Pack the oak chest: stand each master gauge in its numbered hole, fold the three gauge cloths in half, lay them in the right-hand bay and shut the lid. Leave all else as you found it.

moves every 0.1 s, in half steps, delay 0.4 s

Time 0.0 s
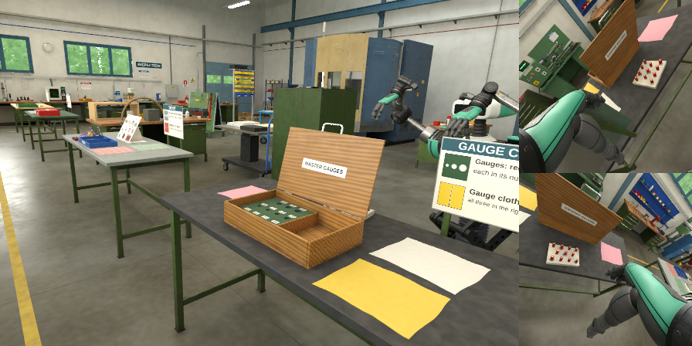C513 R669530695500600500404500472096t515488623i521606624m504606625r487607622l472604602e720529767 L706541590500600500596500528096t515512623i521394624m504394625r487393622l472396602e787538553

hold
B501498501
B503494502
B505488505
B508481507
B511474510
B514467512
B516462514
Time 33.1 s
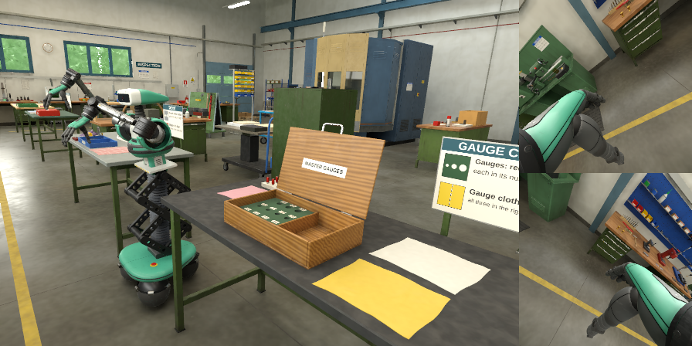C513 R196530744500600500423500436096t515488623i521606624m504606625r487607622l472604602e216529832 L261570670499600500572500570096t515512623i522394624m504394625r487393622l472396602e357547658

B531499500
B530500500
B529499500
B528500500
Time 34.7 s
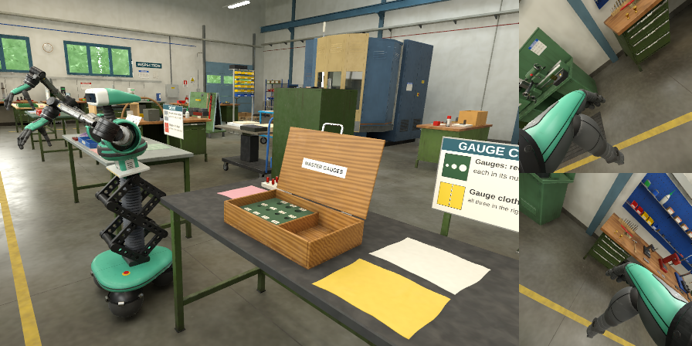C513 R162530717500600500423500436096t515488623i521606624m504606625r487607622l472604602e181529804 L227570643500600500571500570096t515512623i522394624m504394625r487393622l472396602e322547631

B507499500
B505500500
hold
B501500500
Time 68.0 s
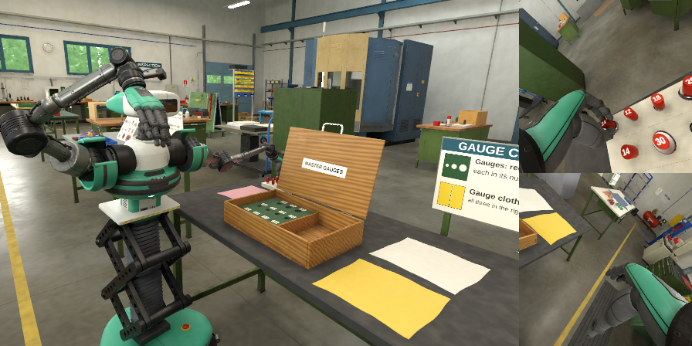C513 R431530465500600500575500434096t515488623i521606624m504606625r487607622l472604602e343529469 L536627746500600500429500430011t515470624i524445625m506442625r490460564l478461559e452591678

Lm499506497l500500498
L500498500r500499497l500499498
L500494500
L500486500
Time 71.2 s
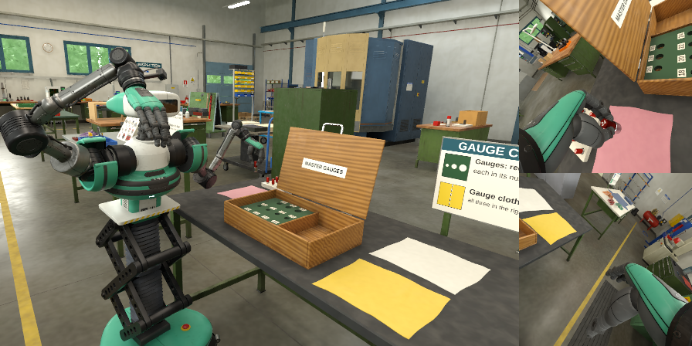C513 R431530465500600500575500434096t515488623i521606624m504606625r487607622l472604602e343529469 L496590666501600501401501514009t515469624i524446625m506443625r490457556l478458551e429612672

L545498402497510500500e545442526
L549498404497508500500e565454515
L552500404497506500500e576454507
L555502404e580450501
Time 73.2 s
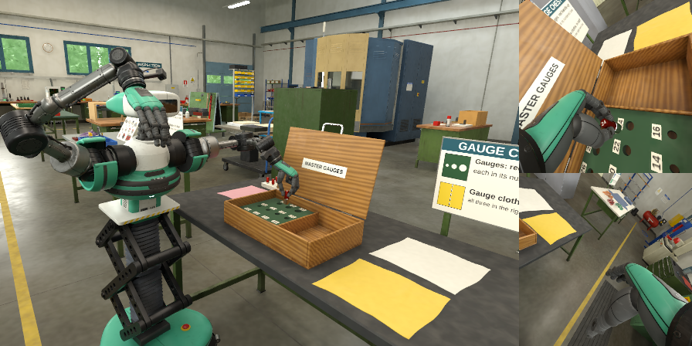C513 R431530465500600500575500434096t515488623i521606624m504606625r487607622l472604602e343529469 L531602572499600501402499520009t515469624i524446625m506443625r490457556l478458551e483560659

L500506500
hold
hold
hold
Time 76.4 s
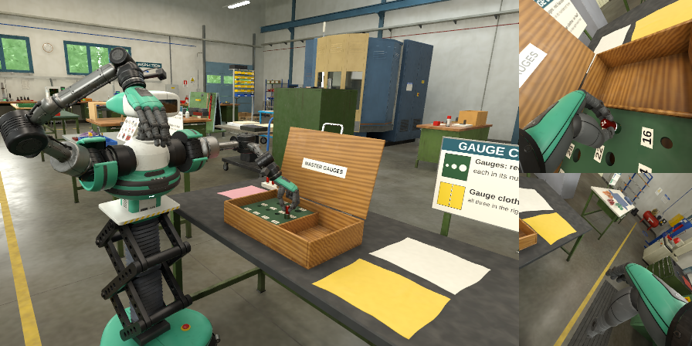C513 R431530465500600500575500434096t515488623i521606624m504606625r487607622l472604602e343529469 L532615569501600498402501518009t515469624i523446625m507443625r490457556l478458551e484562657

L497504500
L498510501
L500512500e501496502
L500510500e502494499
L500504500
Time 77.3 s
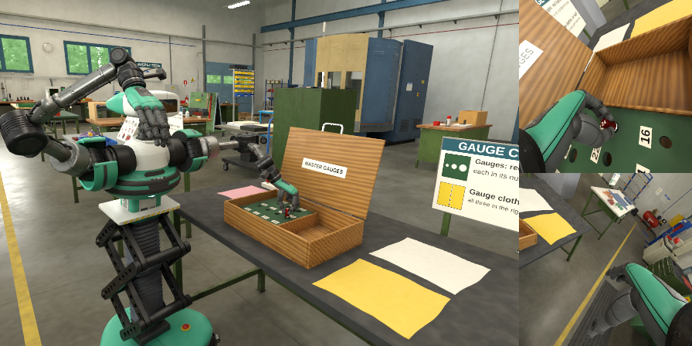C513 R431530465500600500575500434096t515488623i521606624m504606625r487607622l472604602e343529469 L532618569501600498402501518009t515469624i523446625m507443624r490457556l478458551e484562657

Lt501488496i499505498m499507497
Lt500496499i500502499m500503499
Lt500501500i500499500m500499500
Lt500501500i500499500m500499500
Lt500501500i500498500m500498500
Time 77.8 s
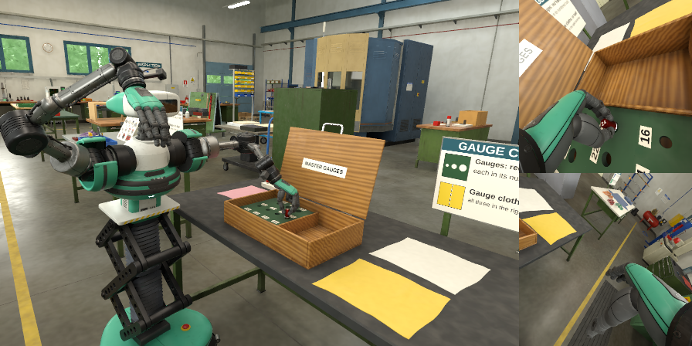C513 R431530465500600500575500434096t515488623i521606624m504606625r487607622l472604602e343529469 L532619569501600498402501518009t515469624i523446625m507443624r490457556l478458551e484562657

Lt500502500i500498500m500498500
Lt500505500i500493500m500493500r500501501l500501501
Lt500510500i500485500m500488500r500501502
Lt500507500m500489500r500502506l501502505
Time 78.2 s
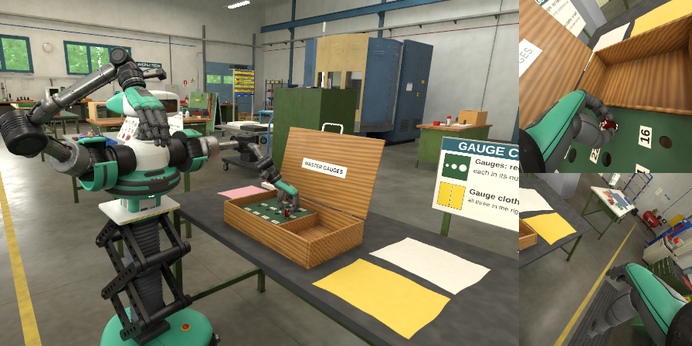C513 R431530465500600500575500434096t515488623i521606624m504606625r487607622l472604602e343529469 L532619569501600498402501518013t515471624i524444625m506441625r490457556l478458551e484562657

Lt500503500r500501504l501501504
Li500497500r500501506
Lt500499500r500501505l501501504
Lr500502503l501501504
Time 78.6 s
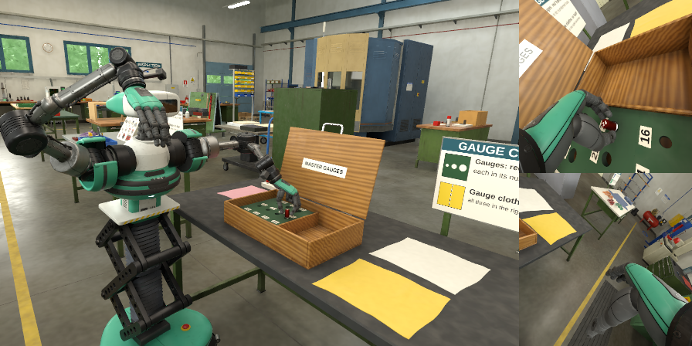C513 R431530465500600500575500434096t515488623i521606624m504606625r487607622l472604602e343529469 L532619569501600498402501518031t515478624i524433625m507432625r490458557l478459552e484562657

Lr500500502
Lr500500501
hold
hold
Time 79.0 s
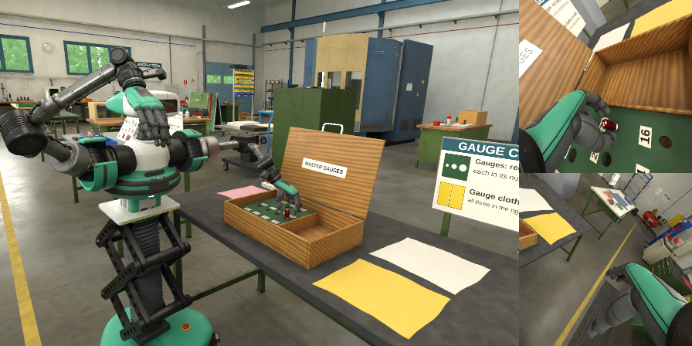C513 R431530465500600500575500434096t515488623i521606624m504606625r487607622l472604602e343529469 L532619569501600498402501518036t515479624i524428625m507428625r490460564l479461557e484562657

L500490500
L498478501
L498458504
L496444511500502500500
L487440535500506500500
L474444564503510500500
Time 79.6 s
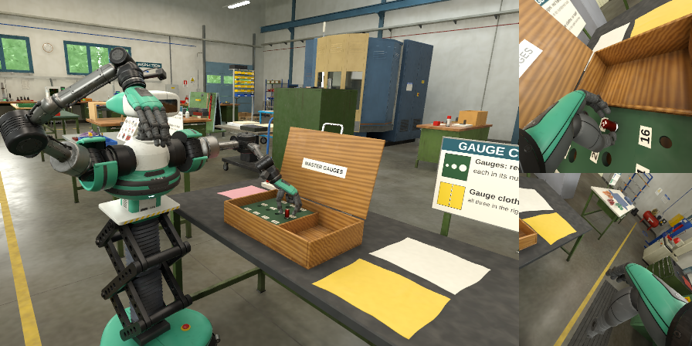C513 R431530465500600500575500434096t515488623i521606624m504606625r487607622l472604602e343529469 L532618569501600498402501518036t515479624i524428625m507428625r490460566l479461559e484562657

L467448584503512500500
L465452588501512502500
L464454591501512502500
L464454591501514502500e425552551
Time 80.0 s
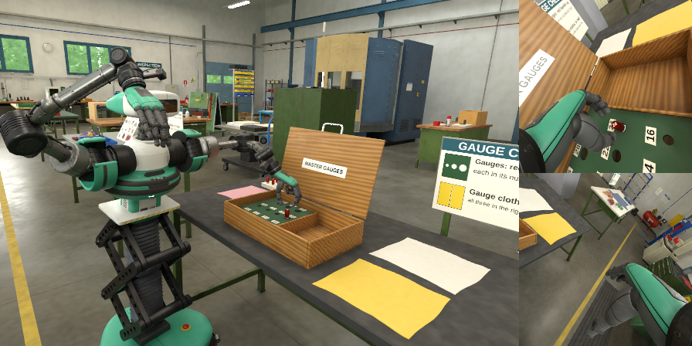C513 R431530465500600500575500434096t515488623i521606624m504606625r487607622l472604602e343529469 L531610570501600498402502519036t515479624i524428625m507428625r490460566l479461559e481562661

L463456589503512500500e430556540
L462462591501510502500
L458470593501508502500
L457474594
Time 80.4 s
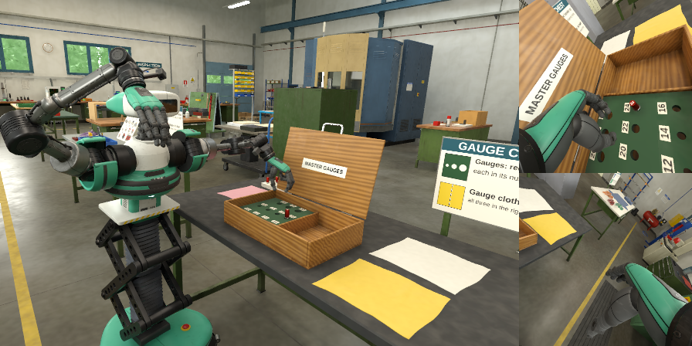C513 R431530465500600500575500434096t515488623i521606624m504606625r487607622l472604602e343529469 L525599587501600498404501526036t515479624i524428625m507428625r490460566l479461559e468570674

L453480595e426550512
L451486596502498503500e427552507
L450492595502496503500e427548501
L451496594501494502500e424546496
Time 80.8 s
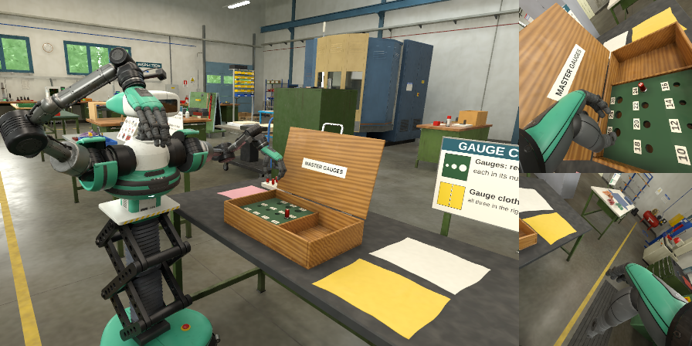C513 R431530465500600500575500434096t515488623i521606624m504606625r487607622l472604602e343529469 L516590607501600499406501534036t515479624i524428625m507428625r490460566l479461559e453581681

L450502595501494502500e424546491
L453502595501492502500e427542488
L462504598501488502500e441534485
L479508600501486502500e481552472
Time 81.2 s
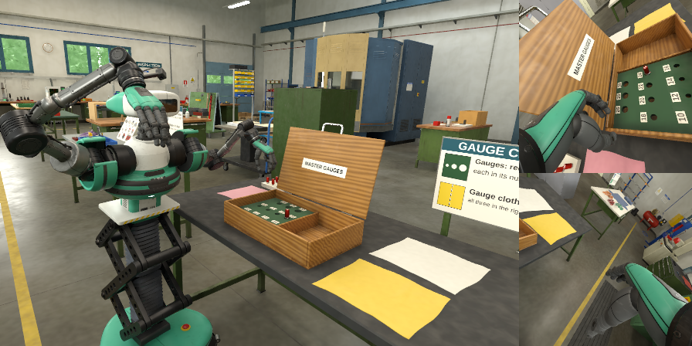C513 R431530465500600500575500434096t515488623i521606624m504606625r487607622l472604602e343529469 L506587626500600499406500534036t515479624i524428625m507428625r490460566l479461559e437591683

L502514600501480502500e523562462
L525522594501476502500e537550466
L549526586501472502500e509506495
L564526579501470502500e483466524
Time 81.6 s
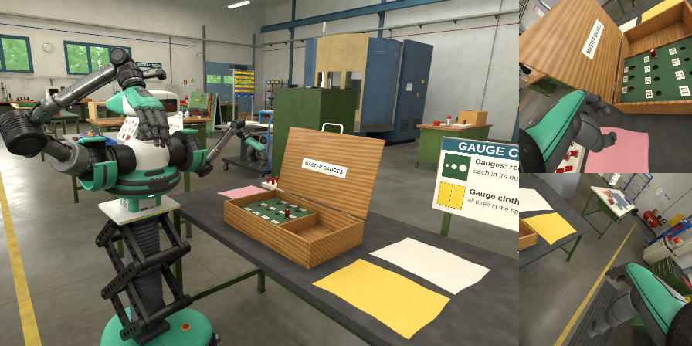C513 R431530465500600500575500434096t515488623i521606624m504606625r487607622l472604602e343529469 L497588646500600499404500528036t515479624i524428625m507428625r490460566l479461559e422600680

L573528575503470500500e488456530
L578530568502470499500e510468520
L583530565502470499500e527478512
L583530565502468499500e535480509
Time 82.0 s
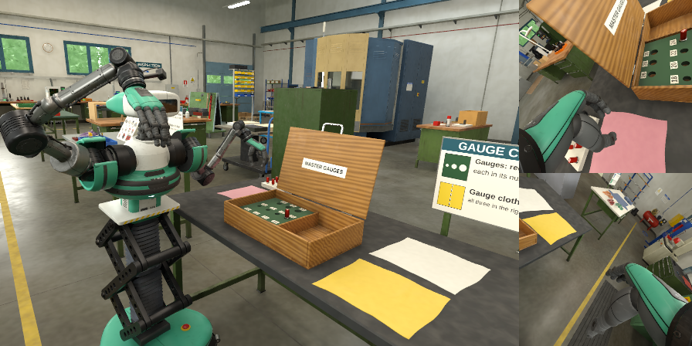C513 R431530465500600500575500434096t515488623i521606624m504606625r487607622l472604602e343529469 L501591665500600499401500513036t515479624i524428625m507428625r490460566l479461559e426609675

L582530566502468499500e539480508
L580530567502468499500e543478507
L582528566503470498500e549476505
L582528566503470498500e552474502
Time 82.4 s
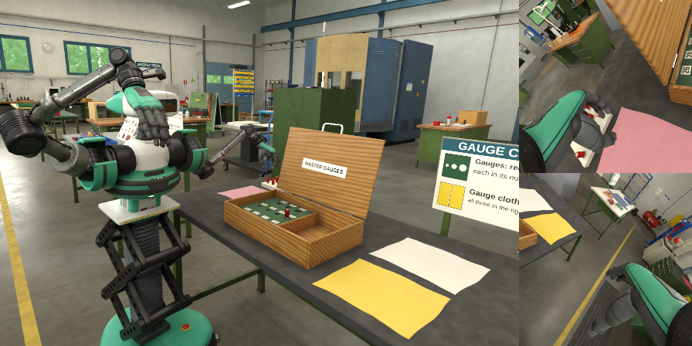C513 R431530465500600500575500434096t515488623i521606624m504606625r487607622l472604602e343529469 L516597679499600499400499493036t515479624i524428625m507428625r490460566l479461559e427601679

L582530566502468499500e557472499
L582530566502468499500
L582530566503468498500
L580530564503470498500
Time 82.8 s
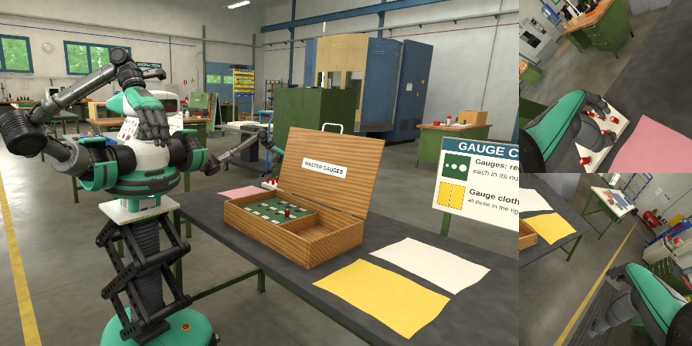C513 R431530465500600500575500434096t515488623i521606624m504606625r487607622l472604602e343529469 L531603692499600499404499472036t515479624i524428625m507428625r490460566l479461559e436597681

L573534558502474499500
L558538546502478499500
L535534529503486498500
L515526513
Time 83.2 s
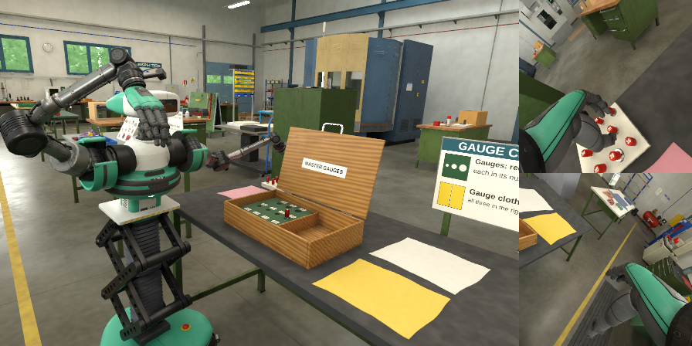C513 R431530465500600500575500434096t515488623i521606624m504606625r487607622l472604602e343529469 L545609704499600499411499454036t515479624i524428625m507428625r490460566l479461559e448590680

L504514502
hold
hold
hold
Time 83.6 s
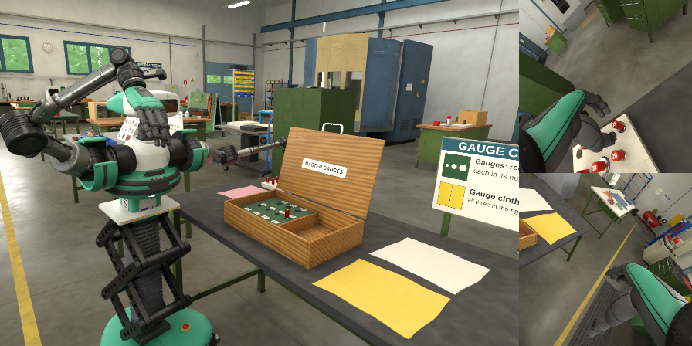C513 R431530465500600500575500434096t515488623i521606624m504606625r487607622l472604602e343529469 L559617715499600499420499440036t515479624i524428625m507428625r490460566l479461559e459582677

hold
hold
hold
hold
hold
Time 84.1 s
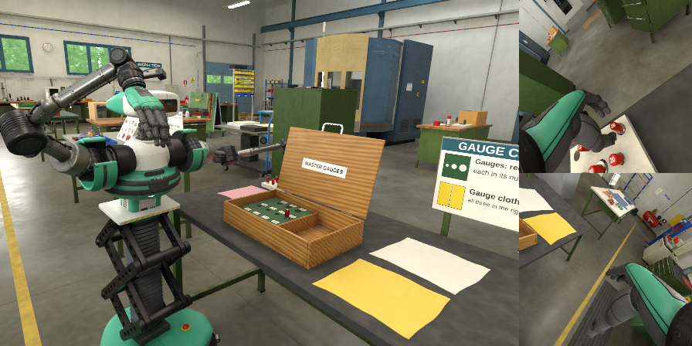C513 R431530465500600500575500434096t515488623i521606624m504606625r487607622l472604602e343529469 L559619715500600500421500439036t515479624i524428625m507428625r490460566l479461559e459583677

L500506500e502510496
L500514500e503508498
L502522499e500508497
L502526499
L499528498
L499524498
L500518500
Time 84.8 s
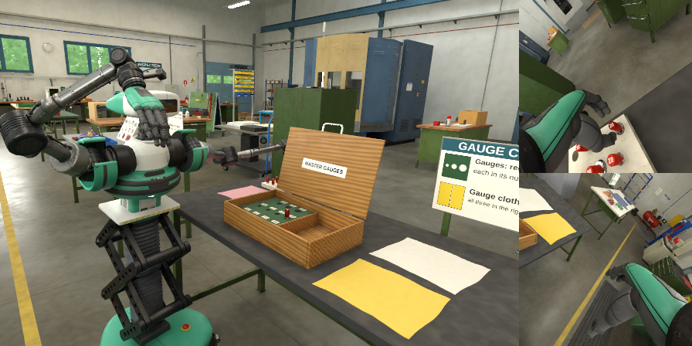C513 R431530465500600500575500434096t515488623i521606624m504606625r487607622l472604602e343529469 L560621715500600500421500439036t515479624i524428625m507428625r490460566l479461559e459584677

L500514500
L500508500
hold
hold
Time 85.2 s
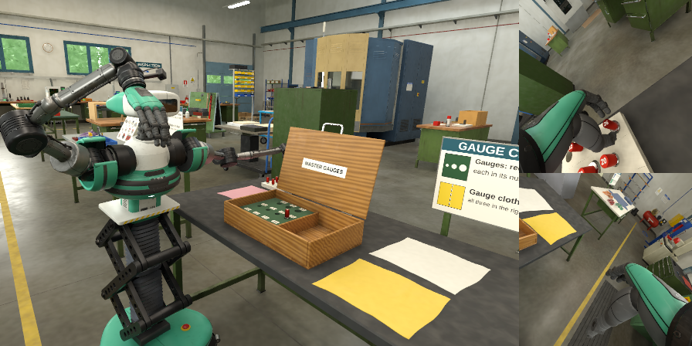C513 R431530465500600500575500434096t515488623i521606624m504606625r487607622l472604602e343529469 L560626715500600500421500439036t515479624i524428625m507428625r490460566l479461559e459585677

hold
Lt500495500i500505500m500504500
hold
Lt500495500i500505500m500504500
Lt500496500i500505500m500504500
Lt500496500i500505500m500504500
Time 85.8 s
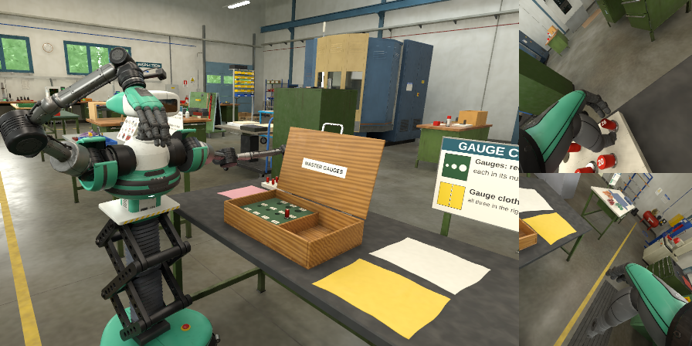C513 R431530465500600500575500434096t515488623i521606624m504606625r487607622l472604602e343529469 L560628715500600500421500439036t515479624i524428625m507428625r490460566l479461559e459586677

Lt500496500i500505500m500504500
Lt500496500i500505500m500505500
Lt500496500i500505500m500505500
Lt500501500i500505500m500505500
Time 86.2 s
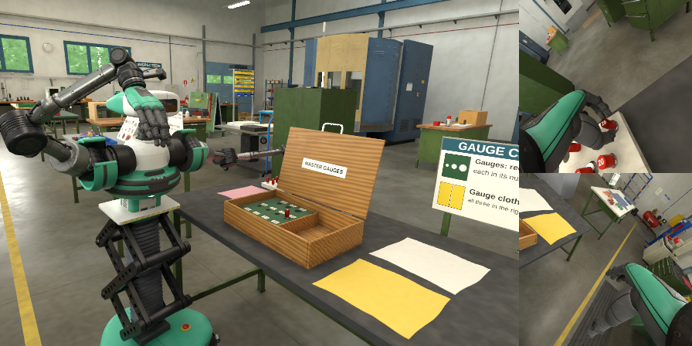C513 R431530465500600500575500434096t515488623i521606624m504606625r487607622l472604602e343529469 L560627715500600500421500439024t515473624i524434625m507433625r490460566l479461559e459586677

Li500505500m500505500
Li500505500m500505500
Li500506500m500499500
Lt500494499i499502499m500501499
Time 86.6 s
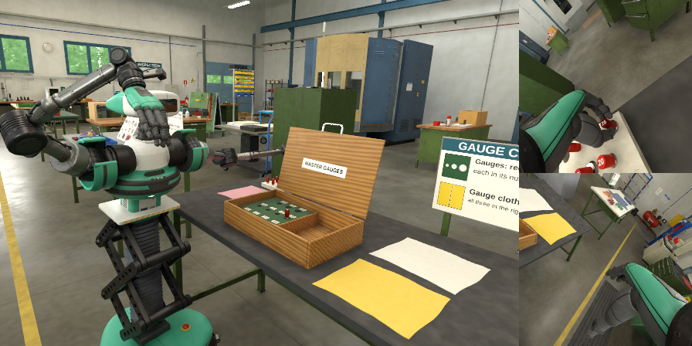C513 R431530465500600500575500434096t515488623i521606624m504606625r487607622l472604602e343529469 L560627715500600500421500439015t515470625i524441625m507439625r490460566l479461559e459586677

Lt501486497i499503498m499504498r500500498l500499498
Lt501485496i499503498m499506498r500500497l501500497
Li499505498r500500497l501500497
Li498506498m500508497r500500497l501500497
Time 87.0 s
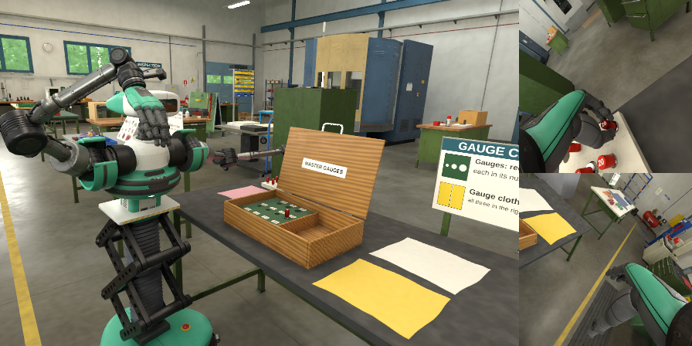C513 R431530465500600500575500434096t515488623i521606624m504606625r487607622l472604602e343529469 L560627715500600500421500439013t515472625i524446626m507442626r490460566l479461559e459586677

Lr500500497
Lr500500497l500500498
Lr500500497l500500498
hold
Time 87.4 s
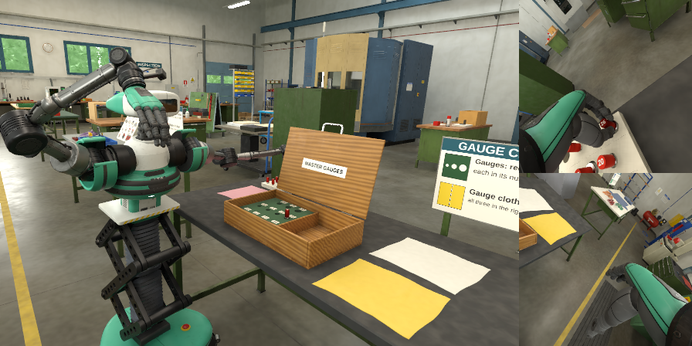C513 R431530465500600500575500434096t515488623i521606624m504606625r487607622l472604602e343529469 L560627715500600500421500439009t515468624i524446625m506442625r490460563l479461557e459586677

L500498500r500499498l500499498
L500494500
L500486500
L500478500r499499499l500499499
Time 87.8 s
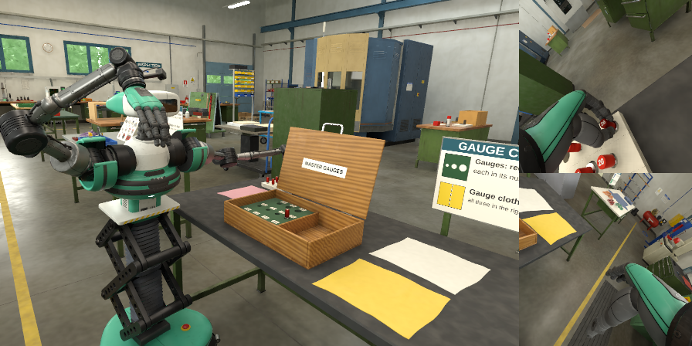C513 R431530465500600500575500434096t515488623i521606624m504606625r487607622l472604602e343529469 L560627715500600500421500439009t515468624i523446625m506442625r490460559l479461553e459586677

L499466498
L499454498
L495438496t500487496m500508496r500499499l500499500
L486424488500504500500t500485495i499507497m500509495
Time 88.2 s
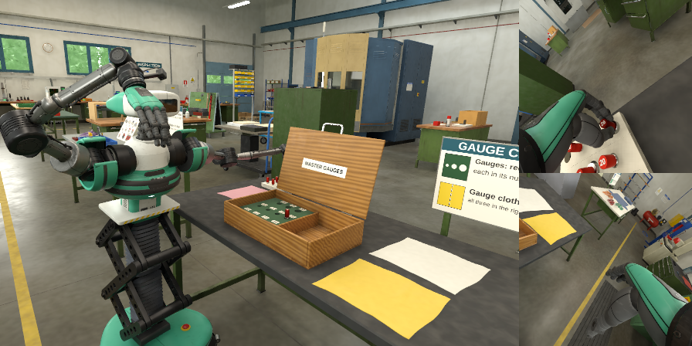C513 R431530465500600500575500434096t515488623i521606624m504606625r487607622l472604602e343529469 L560626715500600500421500439009t515468624i523446625m506442626r490459558l479460552e459585677

L468424472500512500500t501483495i499508497m499510495r500498499e479512509
L443440453500522500500e454534513
L425460442500528500500e435546515
L417470435501532502500i498506497e433544512
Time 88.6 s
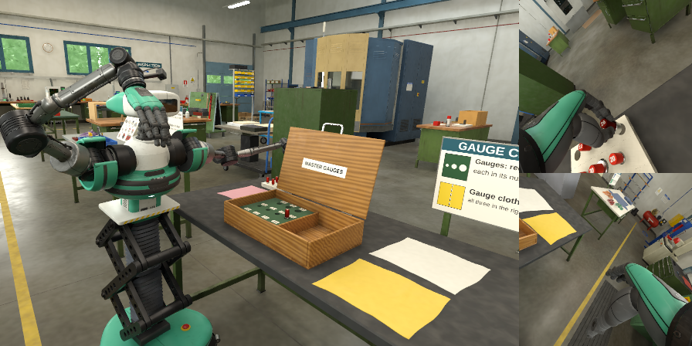C513 R431530465500600500575500434096t515488623i521606624m504606625r487607622l472604602e343529469 L559618715500600500421500439009t515468624i523446625m506442626r490458557l478459551e459583677

L417474433500532503500e438542505
L418474430498532501500
L416476431498532501500
L416476431498532501500e448528498
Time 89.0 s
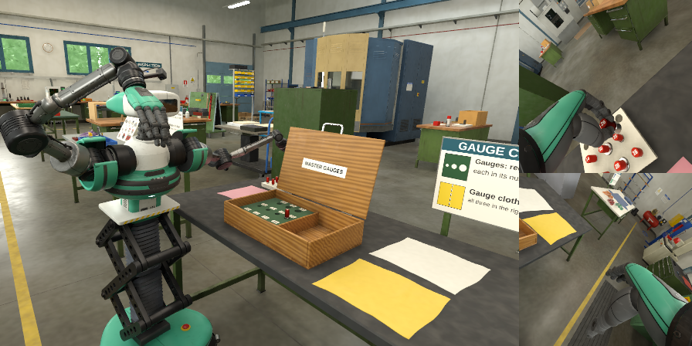C513 R431530465500600500575500434096t515488623i521606624m504606625r487607622l472604602e343529469 L548605705501600501412501452008t515468624i524448625m506442625r490457556l478458551e450588680

L416474431497532502500e455528494
L418474430497532502500e463526491
L418476430498532501500e464522490
L418476430498532501500e464522490
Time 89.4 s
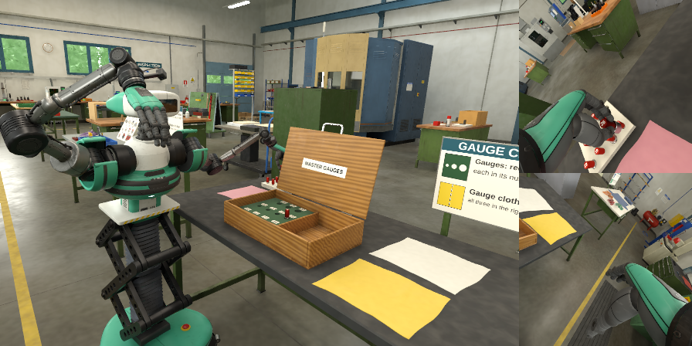C513 R431530465500600500575500434096t515488623i521606624m504606625r487607622l472604602e343529469 L531600691501600501404501472008t515468624i524447625m506442625r490457556l478458551e437596681

L418476430498532501500e471520489
L419474429500532503500e483520488
L430476420497532502500e499522486
L444478412497530502500e501506494
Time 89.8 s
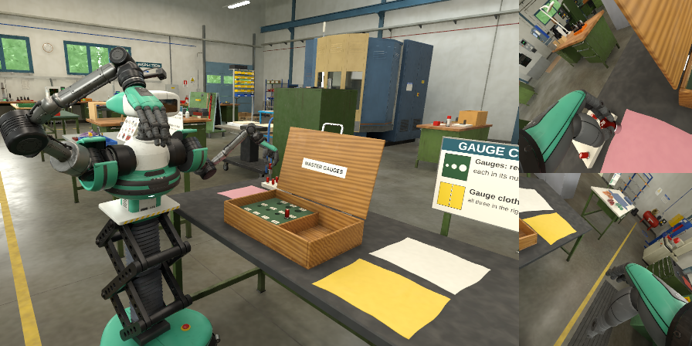C513 R431530465500600500575500434096t515488623i521606624m504606625r487607622l472604602e343529469 L514594677501600501400501494008t515468624i524447625m505442625r490457556l478458551e428602679

L468482403498524501500e496484511
L495484395500518503500e501452530
L518492392e519442534
L537496395498506501500t500484495i498506498m500511495e546446527
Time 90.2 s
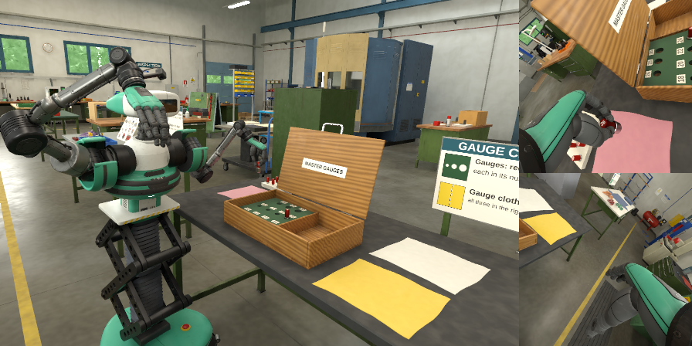C513 R431530465500600500575500434096t515488623i521606624m504606625r487607622l472604602e343529469 L499590662501600500401501515008t515468624i524447625m505442625r490457556l478458551e424606676

L552502401497502500500e566452517
L560506405497498500500e579452510
L567512410497490500500e582448505
L570520418497484500500e582446497
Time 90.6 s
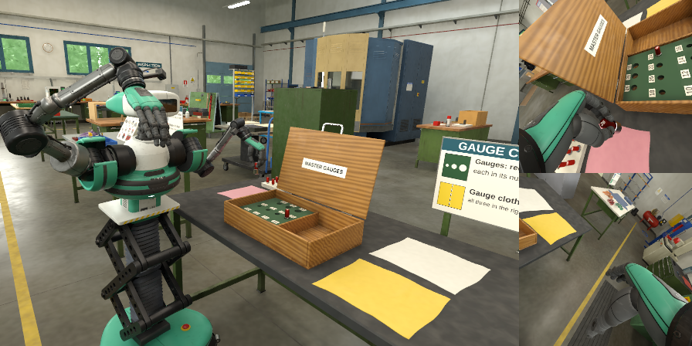C513 R431530465500600500575500434096t515488623i521606624m504606625r487607622l472604602e343529469 L498587644500600501403500525008t515468624i524447625m505442625r490457556l478458551e425599681

L574534432497478500500e574450491
L576548451499472498500e563456486
L567560468499472498500
L548566480499478498500
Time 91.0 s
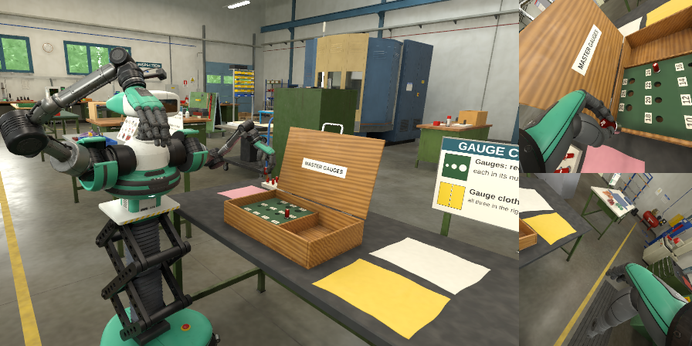C513 R431530465500600500575500434096t515488623i521606624m504606625r487607622l472604602e343529469 L511589623500600501402499522008t515468624i524447625m506442625r490457556l478458551e440589683

L528566491499486498500
L512562496
L503550500
L500534500e493510501
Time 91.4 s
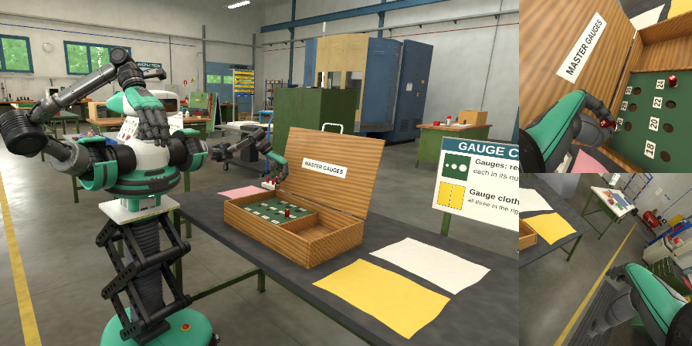C513 R431530465500600500575500434096t515488623i521606624m504606625r487607622l472604602e343529469 L525599614499600500400499505008t515468624i524447625m506442625r490457556l478458551e453580681

L500518500e496508501
hold
hold
hold
